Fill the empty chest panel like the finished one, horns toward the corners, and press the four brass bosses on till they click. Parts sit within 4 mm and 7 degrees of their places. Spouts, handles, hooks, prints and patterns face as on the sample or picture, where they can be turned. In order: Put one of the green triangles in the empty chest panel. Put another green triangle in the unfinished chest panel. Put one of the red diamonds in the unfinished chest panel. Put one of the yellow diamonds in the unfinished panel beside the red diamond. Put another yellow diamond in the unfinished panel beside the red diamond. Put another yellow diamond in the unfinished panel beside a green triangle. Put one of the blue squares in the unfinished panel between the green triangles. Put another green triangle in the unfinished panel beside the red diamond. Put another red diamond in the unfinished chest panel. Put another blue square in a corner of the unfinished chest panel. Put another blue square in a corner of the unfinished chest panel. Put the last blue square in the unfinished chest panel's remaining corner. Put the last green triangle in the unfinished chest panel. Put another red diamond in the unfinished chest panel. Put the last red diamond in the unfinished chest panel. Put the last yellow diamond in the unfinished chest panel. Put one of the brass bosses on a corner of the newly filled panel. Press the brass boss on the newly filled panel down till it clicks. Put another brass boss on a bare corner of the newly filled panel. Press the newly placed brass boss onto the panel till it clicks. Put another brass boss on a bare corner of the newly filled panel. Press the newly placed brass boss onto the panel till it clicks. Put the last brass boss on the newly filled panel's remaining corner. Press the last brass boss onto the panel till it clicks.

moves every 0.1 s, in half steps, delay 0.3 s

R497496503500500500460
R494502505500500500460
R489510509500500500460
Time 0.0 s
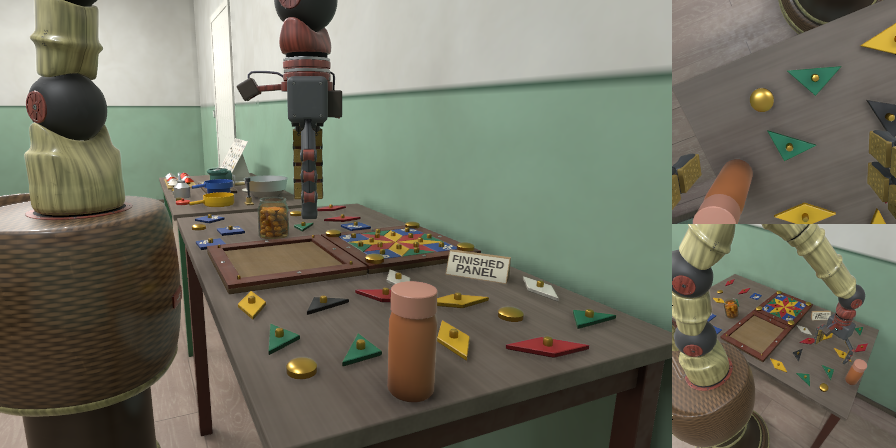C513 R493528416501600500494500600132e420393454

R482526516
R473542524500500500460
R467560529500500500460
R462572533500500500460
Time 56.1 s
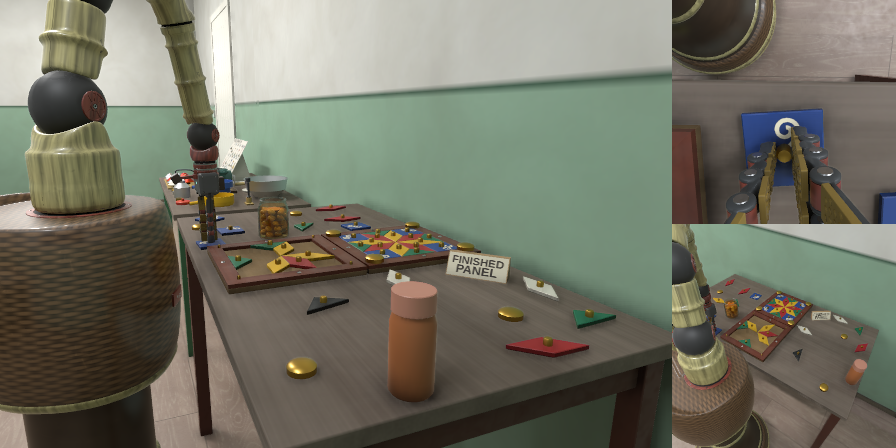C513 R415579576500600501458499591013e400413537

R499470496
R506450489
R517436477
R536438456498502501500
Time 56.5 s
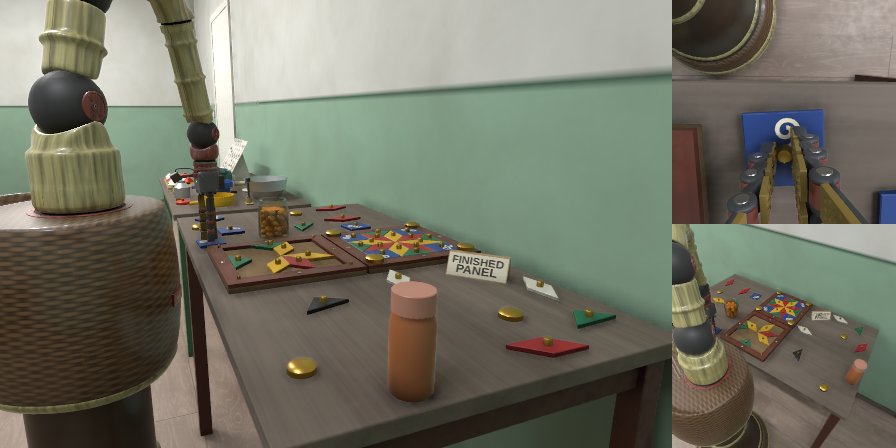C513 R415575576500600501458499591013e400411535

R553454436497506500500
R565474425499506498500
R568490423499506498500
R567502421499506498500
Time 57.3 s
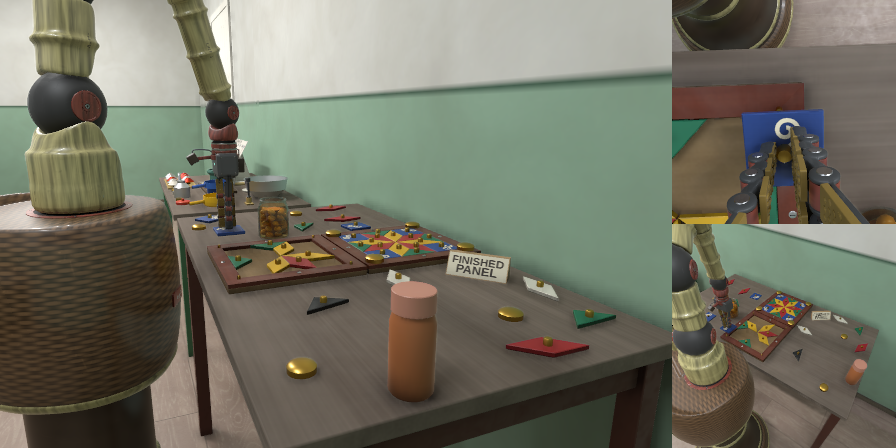C513 R436565552500600501463498593013e408401515

R505524490
R497512497
hold
hold
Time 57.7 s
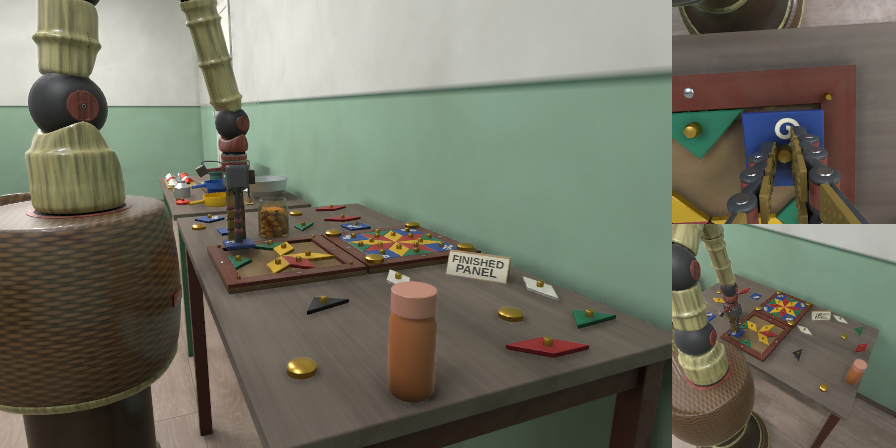C513 R441571546500600500465500594013e414405516

hold
R499500498500498500500
R499504498
R499510498500498500500
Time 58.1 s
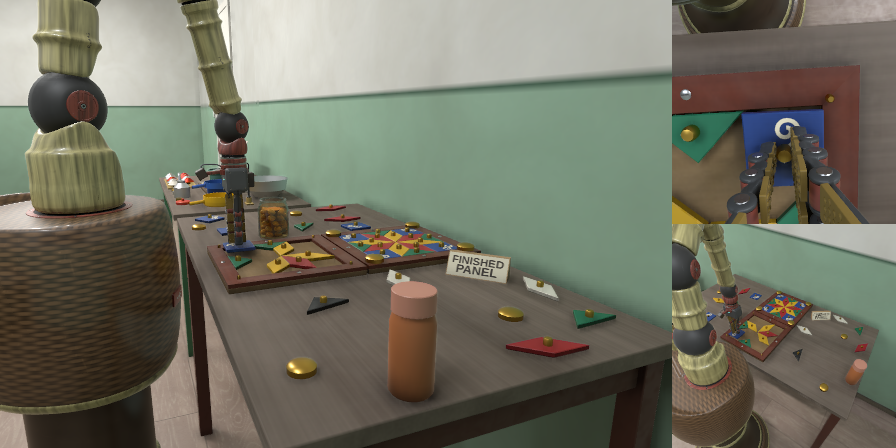C513 R440572546501600500465500594013e414406517

R497512497
R497512497
R499508498500500500510
R499504498
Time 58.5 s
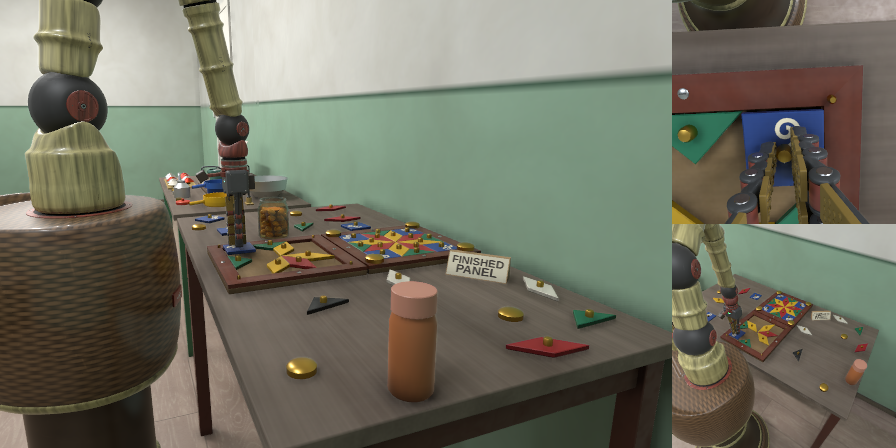C513 R440575546500600500463500593013e416407518

hold
hold
hold
hold
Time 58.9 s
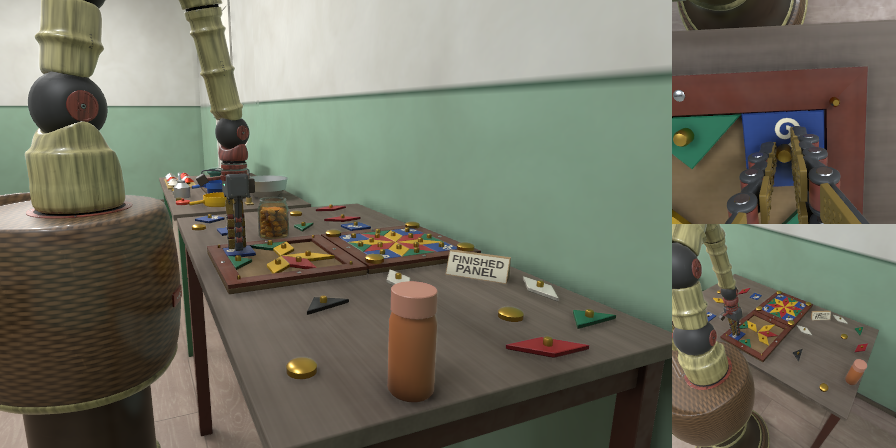C513 R440576546500600500463500593013e417408519

hold
hold
R499494498
R499484498
